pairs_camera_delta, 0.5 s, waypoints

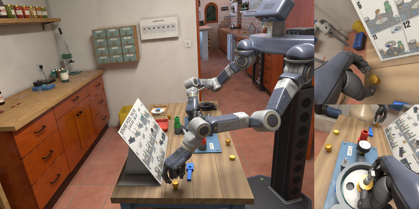R 254 92 1374, 38 91 18, -45 35 -82, 25, tips 16 19 107, 16 75 108, 6 44 66, -10 41 58, -22 41 52. L 74 300 941, 10 94 34, 94 -20 27, 38, tips 15 -20 125, 23 -73 126, 7 -73 126, -10 -40 66, -21 -39 59. Base. Camera 659, -10 -93 -34

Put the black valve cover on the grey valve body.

R: position x=-1 y=-11 z=-4 grip=+1 thumb thumb_x=+0 thumb_y=+0 thumb_z=+0 index index_x=+0 index_y=+1 index_z=-1 middle middle_x=+0 middle_y=+0 middle_z=+8 ring ring_x=+0 ring_y=-1 ring_z=+7 little little_x=+1 little_y=-2 little_z=+7 | L: position x=+0 y=+0 z=+0 thumb thumb_x=+0 thumb_y=+0 thumb_z=+0 index index_x=+0 index_y=+0 index_z=+0 ring ring_x=+0 ring_y=+0 ring_z=+0 little little_x=+0 little_y=+0 little_z=+0 | base forward=+0 left=+0 turn_left=+0.0
